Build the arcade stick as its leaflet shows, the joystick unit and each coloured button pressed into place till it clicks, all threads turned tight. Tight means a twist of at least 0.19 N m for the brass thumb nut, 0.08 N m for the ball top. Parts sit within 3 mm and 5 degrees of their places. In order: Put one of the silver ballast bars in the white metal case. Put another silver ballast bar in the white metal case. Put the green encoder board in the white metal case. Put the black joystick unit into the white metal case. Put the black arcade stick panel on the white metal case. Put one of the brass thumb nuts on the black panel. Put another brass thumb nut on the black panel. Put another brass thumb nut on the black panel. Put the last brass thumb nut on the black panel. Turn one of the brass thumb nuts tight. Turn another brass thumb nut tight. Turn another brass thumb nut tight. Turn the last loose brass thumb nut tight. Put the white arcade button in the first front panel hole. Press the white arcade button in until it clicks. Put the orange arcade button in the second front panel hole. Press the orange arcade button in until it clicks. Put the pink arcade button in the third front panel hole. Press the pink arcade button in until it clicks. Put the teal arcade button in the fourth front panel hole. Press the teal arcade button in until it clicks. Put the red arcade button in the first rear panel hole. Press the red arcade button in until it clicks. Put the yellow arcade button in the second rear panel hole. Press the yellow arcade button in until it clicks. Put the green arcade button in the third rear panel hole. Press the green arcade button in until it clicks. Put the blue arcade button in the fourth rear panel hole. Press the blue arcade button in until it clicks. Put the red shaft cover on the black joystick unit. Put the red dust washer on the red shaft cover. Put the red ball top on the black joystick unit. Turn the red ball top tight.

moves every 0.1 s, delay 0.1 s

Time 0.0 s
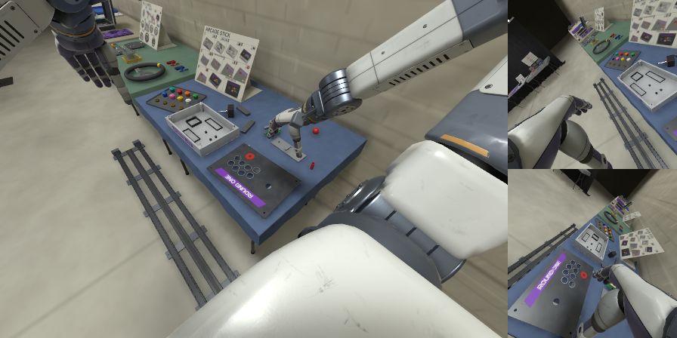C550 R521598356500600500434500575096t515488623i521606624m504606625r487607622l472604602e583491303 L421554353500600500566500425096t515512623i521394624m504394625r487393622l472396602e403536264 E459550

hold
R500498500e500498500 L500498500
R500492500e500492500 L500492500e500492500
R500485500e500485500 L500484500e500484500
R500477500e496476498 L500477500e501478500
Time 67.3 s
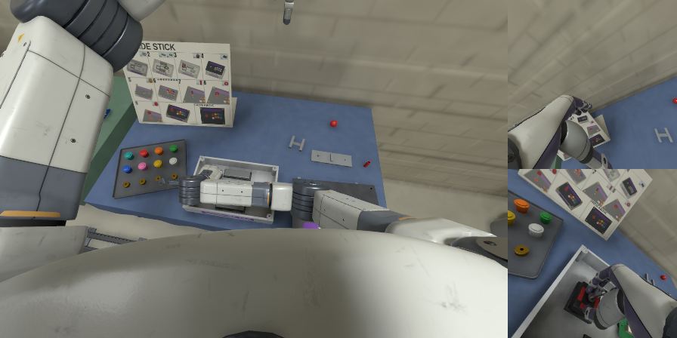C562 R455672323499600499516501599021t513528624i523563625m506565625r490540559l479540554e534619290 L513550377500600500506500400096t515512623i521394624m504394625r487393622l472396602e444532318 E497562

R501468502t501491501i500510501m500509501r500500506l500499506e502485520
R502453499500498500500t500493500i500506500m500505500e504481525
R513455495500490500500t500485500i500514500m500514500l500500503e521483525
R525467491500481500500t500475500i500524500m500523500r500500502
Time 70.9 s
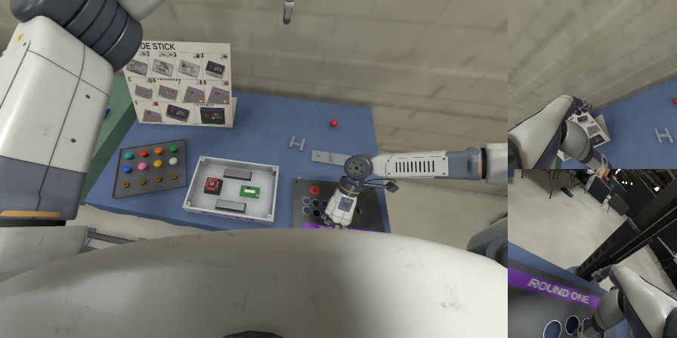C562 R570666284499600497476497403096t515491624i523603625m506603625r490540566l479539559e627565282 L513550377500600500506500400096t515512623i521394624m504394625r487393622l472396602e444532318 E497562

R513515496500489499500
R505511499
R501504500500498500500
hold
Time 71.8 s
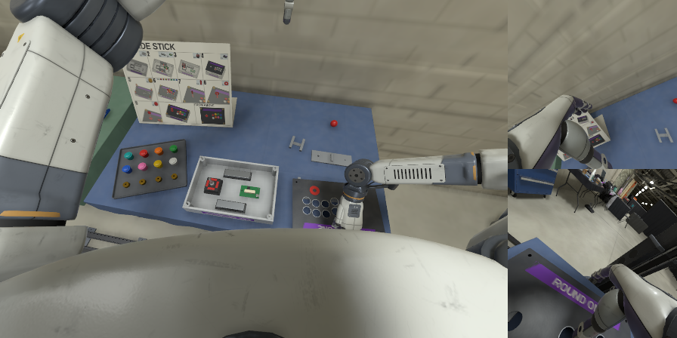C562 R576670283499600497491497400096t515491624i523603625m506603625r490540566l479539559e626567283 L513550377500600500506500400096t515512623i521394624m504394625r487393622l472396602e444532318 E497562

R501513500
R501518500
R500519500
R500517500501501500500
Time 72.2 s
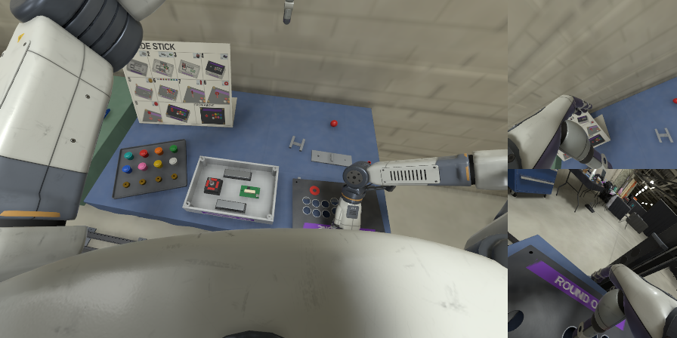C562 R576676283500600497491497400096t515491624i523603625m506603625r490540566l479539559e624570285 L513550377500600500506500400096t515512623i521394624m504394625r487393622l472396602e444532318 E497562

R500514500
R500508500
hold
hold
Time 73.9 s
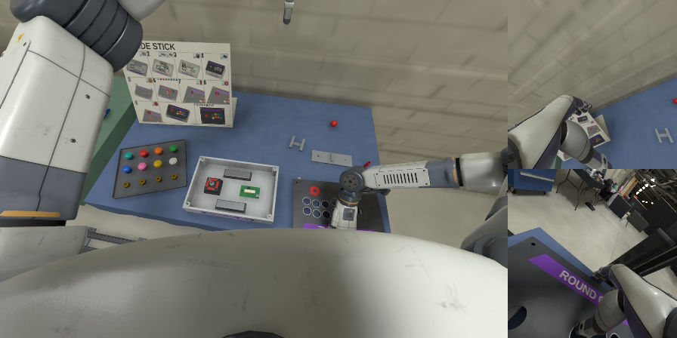C562 R576680283500600498490498401082t515499625i523596626m506596625r491540559l479540554e623572286 L513550377500600500506500400096t515512623i521394624m504394625r487393622l472396602e444532318 E497562

R500486500
R499474501500501500500r499501498l500501498e509492488
R496465503500504500500
R493464507500509499500
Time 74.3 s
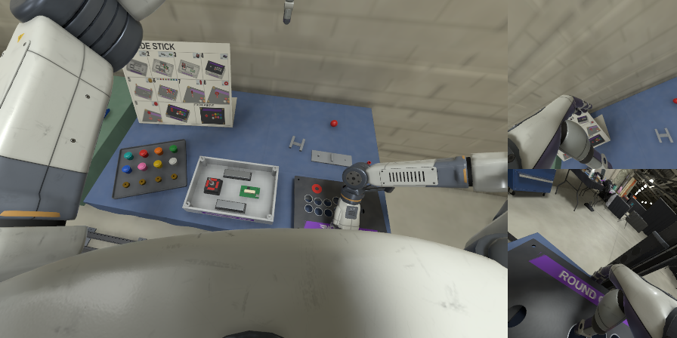C562 R575671283499600497488497401082t516499625i523596626m506596625r490541557l479541552e626569282 L513550377500600500506500400096t515512623i521394624m504394625r487393622l472396602e444532318 E497562

R489472511500514499500m500482499r500502499l500501499
R486481514500517500500
R485487515501519500500
R485490515501519500500
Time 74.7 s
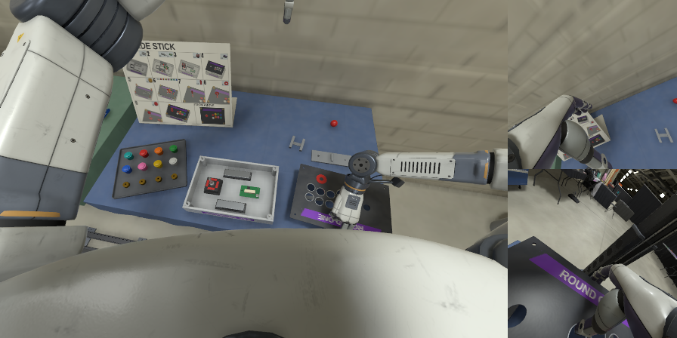C562 R570663288499600497466497406082t516499625i523596626m506596625r490542556l478542551e628566279 L513550377500600500506500400096t515512623i521394624m504394625r487393622l472396602e444532318 E497562

R485490515501519500500
R485490514501519500500
R485490515501519500500
R484490515501519500500
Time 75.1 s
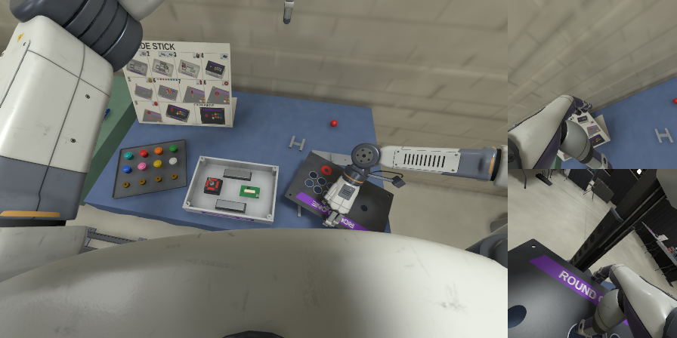C562 R564659294498600497442497418082t516499625i523596626m506596625r490542556l478542551e629565279 L513550377500600500506500400096t515512623i521394624m504394625r487393622l472396602e444532318 E497562

R485489515501519499500e501494500
R485489514501519499500
R485489515501519500500t500536498r500501499
R485490514500519500500
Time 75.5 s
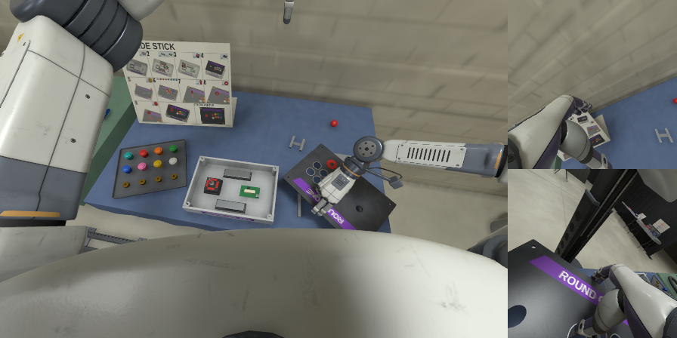C562 R558655300498600498423497437082t516499625i523596626m506596625r490543556l478542551e629564278 L513550377500600500506500400096t515512623i521394624m504394625r487393622l472396602e444532318 E497562

R485490514500518500500
R486490514501517499500
R488492512501515499500
R492494508501510499500
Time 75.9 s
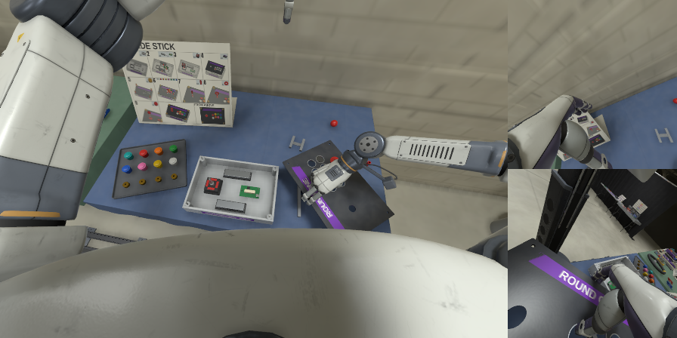C562 R553652305498600498411497455082t515499625i523596626m506596625r490543556l478542551e629563278 L513550377500600500506500400096t515512623i521394624m504394625r487393622l472396602e444532318 E497562

hold
R499498501
hold
hold
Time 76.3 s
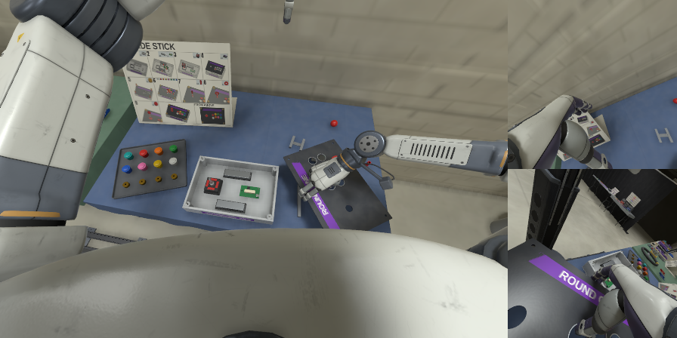C562 R551651307497600499408497460082t515499625i523596626m506596625r490543556l478542551e629563278 L513550377500600500506500400096t515512623i521394624m504394625r487393622l472396602e444532318 E497562

hold
hold
hold
R495498505500505499500
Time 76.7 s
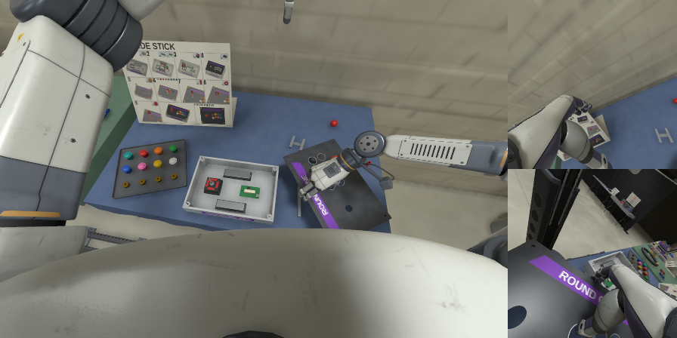C562 R551651307497600499408497460082t515499625i523596626m506596625r490543556l478542551e629563278 L513550377500600500506500400096t515512623i521394624m504394625r487393622l472396602e444532318 E497562

R489498511500511499500
R484497516501516499500
R481497519501518499500e494499511
R479497521500519498500e492499515
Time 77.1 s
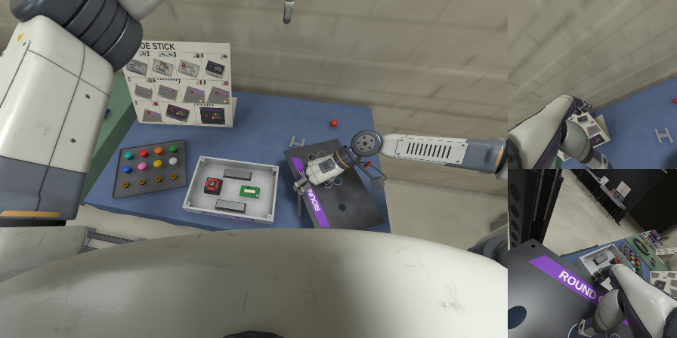C562 R546651311498600499403498476082t515499625i523596626m506596625r490543556l478542551e628563280 L513550377500600500506500400096t515512623i521394624m504394625r487393622l472396602e444532318 E497562

R479497521500519498500e491499516
R479498520500520499500e491497516
R479497521501520499500
R479497520500520499500
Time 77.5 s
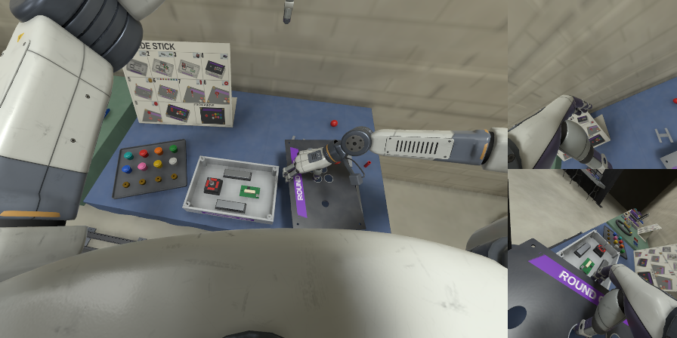C562 R538650320499600499400499503082t515499625i523596626m506596625r490543556l478542551e625563286 L513550377500600500506500400096t515512623i521394624m504394625r487393622l472396602e444532318 E497562

R479496520500519499500
R479497519500519499500
R479497518500520499500
R478497516500520499500
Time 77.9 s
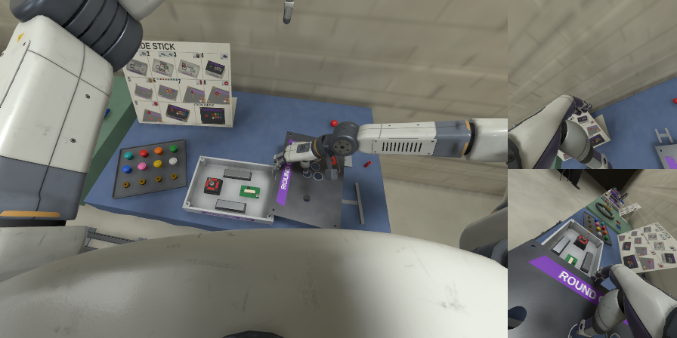C562 R528649329499600499405499533082t515499625i523596626m506596625r490543556l478542551e619564294 L513550377500600500506500400096t515512623i521394624m504394625r487393622l472396602e444532318 E497562

R478498515500520499500
R477498513500520499500
R478498512500520499500
R477497510500520499500
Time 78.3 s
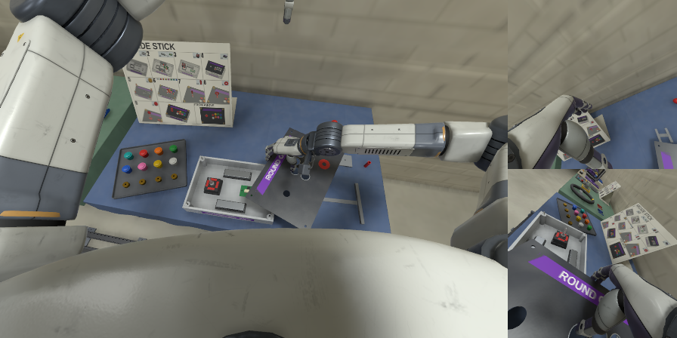C562 R519649334499600500418500557082t515499625i523596626m506596625r490543556l478542551e614572297 L513550377500600500506500400096t515512623i521394624m504394625r487393622l472396602e444532318 E497562

R477498509500520499500e480520512
R477499506499520499500e478520512
R477499505499520499500e476519513
R476499504499520499500e474519513
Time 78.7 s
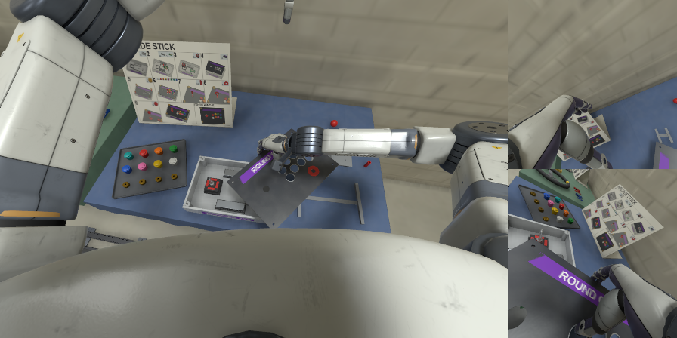C562 R510649337500600499437500578082t515499625i523596626m506596625r490543556l478542551e605581302 L513550377500600500506500400096t515512623i521394624m504394625r487393622l472396602e444532318 E497562

R476499503500520499500e472520512
R476498501500520500500e470518512
R476499499499520500500
R475499499499519499500t501535498i499482502
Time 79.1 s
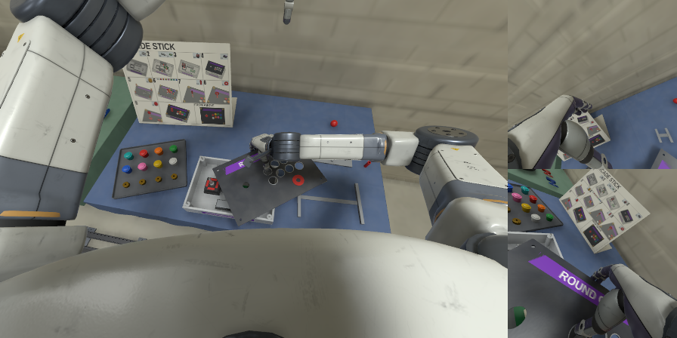C562 R502649338499600500458500591082t515499625i523596626m506596625r490543556l478542551e596587305 L513550377500600500506500400096t515512623i521394624m504394625r487393622l472396602e444532318 E497562

R475500499499519499500
R475499499499519500500
R476499499499520500500
R476499499499520499500e460512506
